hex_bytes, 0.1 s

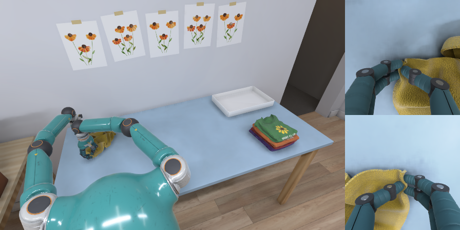R -546 828 734, -7 100 4, -58 -1 -81, 0, tips 0 -6 140, 12 9 144, -12 8 144. L -650 826 914, 0 97 24, 100 0 0, 0, tips 0 6 141, 12 -8 144, -12 -10 144. Base. Camera 843, -4 60 80, 100 6 0

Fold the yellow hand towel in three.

7FD7F97F9800800800FFF8008177EF8007E77F48007ED7F67FF80B800800800800FFF8007D57E08008267EF80082A7ED800800800
